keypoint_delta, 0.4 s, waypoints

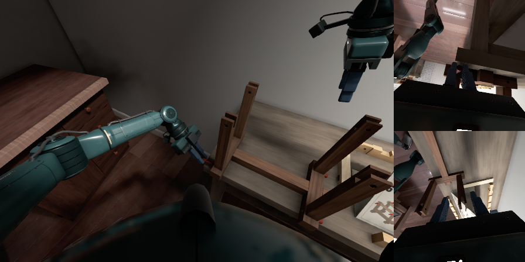R 353 221 331, 22 97 -13, 52 0 86, 51. L 20 527 335, 60 70 -38, 53 0 85, 14. Base. Head 0 48. Camera 1350, 0 74 67, 100 0 0

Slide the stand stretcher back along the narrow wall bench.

R500500500 L522499487497501495502501503 B500500500 E500499
